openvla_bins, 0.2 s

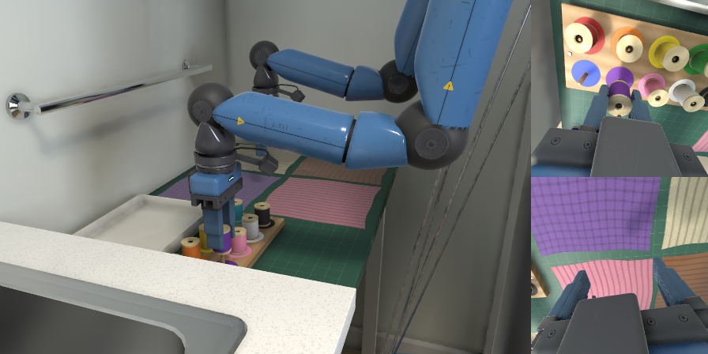R 5 -82 1158, 3 94 35, 27 -34 90, 94. L -76 101 765, 3 94 35, 36 -34 87, 32. Base. Camera 437, -3 -94 -35

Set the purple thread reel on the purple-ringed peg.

128 128 128 128 128 128 255 128 131 130 128 128 128 74 128 128 128
